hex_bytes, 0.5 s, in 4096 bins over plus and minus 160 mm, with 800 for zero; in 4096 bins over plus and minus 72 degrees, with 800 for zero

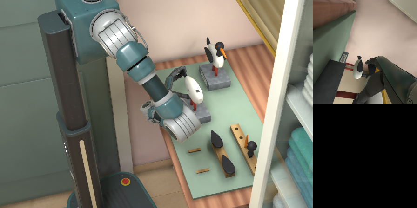R 86 1372 1514, 93 14 34, -30 -27 92, 96, tips 14 -19 120, 21 108 124, 4 107 126, -13 110 121, -28 105 102. Base. Camera 2290, -2 70 71, 100 3 0

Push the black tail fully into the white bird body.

80981983481E7F97DE0008037797BF7FD8647B67FC8B478D8108887B27FE87F7A4800800800
